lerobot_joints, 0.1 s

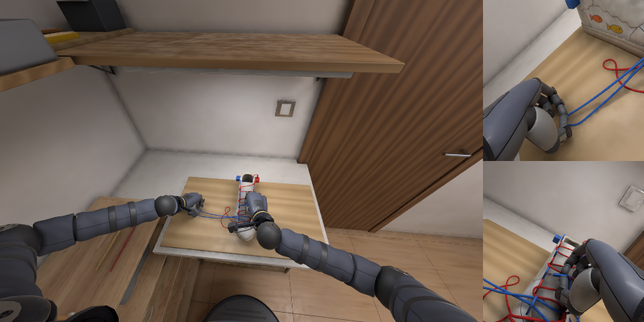R joints 28 26 -72 111 -22 -64 84, 484 16 963, 38 27 -88, 91 5 41, 0, tips 17 36 106, 19 53 108, 7 44 67, -10 41 59, -22 41 53. L joints 42 58 -80 103 27 -36 57, 484 229 878, -2 -10 -99, -97 25 0, 0, tips 17 -37 107, 20 -50 108, 6 -44 65, -10 -42 58, -21 -41 53. Torso joints 846. Base. Camera 131 7 1561, 71 6 -70, 8 -100 0
{"right_j1.pos": 27.9, "right_j2.pos": 25.9, "right_j3.pos": -72.1, "right_j4.pos": 111.4, "right_j5.pos": -22.2, "right_j6.pos": -63.9, "right_j7.pos": 84.3, "right_grip.pos": 0, "right_thumb_x.pos": 17.2, "right_thumb_y.pos": 36.5, "right_thumb_z.pos": 105.7, "right_index_x.pos": 18.9, "right_index_y.pos": 53.4, "right_index_z.pos": 107.9, "right_middle_x.pos": 6.8, "right_middle_y.pos": 44.4, "right_middle_z.pos": 66.5, "right_ring_x.pos": -10.4, "right_ring_y.pos": 41.4, "right_ring_z.pos": 59.2, "right_little_x.pos": -21.6, "right_little_y.pos": 40.8, "right_little_z.pos": 53.4, "left_j1.pos": 41.5, "left_j2.pos": 57.9, "left_j3.pos": -79.9, "left_j4.pos": 103.5, "left_j5.pos": 26.8, "left_j6.pos": -36.0, "left_j7.pos": 57.5, "left_grip.pos": 0, "left_thumb_x.pos": 17.5, "left_thumb_y.pos": -37.1, "left_thumb_z.pos": 106.6, "left_index_x.pos": 19.9, "left_index_y.pos": -49.5, "left_index_z.pos": 107.8, "left_middle_x.pos": 6.5, "left_middle_y.pos": -44.0, "left_middle_z.pos": 65.2, "left_ring_x.pos": -10.1, "left_ring_y.pos": -41.9, "left_ring_z.pos": 58.0, "left_little_x.pos": -21.5, "left_little_y.pos": -41.0, "left_little_z.pos": 52.7, "t1.pos": 846.0, "forward.pos": 0.0, "left.pos": 0.0, "turn_left.pos": 0.0}

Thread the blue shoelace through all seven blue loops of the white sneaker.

{"right_j1.pos": 27.9, "right_j2.pos": 25.9, "right_j3.pos": -72.1, "right_j4.pos": 111.4, "right_j5.pos": -22.2, "right_j6.pos": -63.9, "right_j7.pos": 84.3, "right_grip.pos": 0, "right_thumb_x.pos": 17.4, "right_thumb_y.pos": 39.1, "right_thumb_z.pos": 104.5, "right_index_x.pos": 19.0, "right_index_y.pos": 50.9, "right_index_z.pos": 106.8, "right_middle_x.pos": 6.7, "right_middle_y.pos": 44.5, "right_middle_z.pos": 66.5, "right_ring_x.pos": -10.6, "right_ring_y.pos": 41.7, "right_ring_z.pos": 59.1, "right_little_x.pos": -21.1, "right_little_y.pos": 40.8, "right_little_z.pos": 53.3, "left_j1.pos": 41.6, "left_j2.pos": 58.1, "left_j3.pos": -80.0, "left_j4.pos": 103.4, "left_j5.pos": 27.1, "left_j6.pos": -35.7, "left_j7.pos": 57.2, "left_grip.pos": 0, "left_thumb_x.pos": 18.2, "left_thumb_y.pos": -40.2, "left_thumb_z.pos": 105.5, "left_index_x.pos": 20.1, "left_index_y.pos": -45.9, "left_index_z.pos": 105.2, "left_middle_x.pos": 6.4, "left_middle_y.pos": -44.4, "left_middle_z.pos": 67.1, "left_ring_x.pos": -10.3, "left_ring_y.pos": -41.5, "left_ring_z.pos": 59.2, "left_little_x.pos": -20.7, "left_little_y.pos": -40.2, "left_little_z.pos": 53.6, "t1.pos": 846.0, "forward.pos": 0.0, "left.pos": 0.0, "turn_left.pos": 0.0}
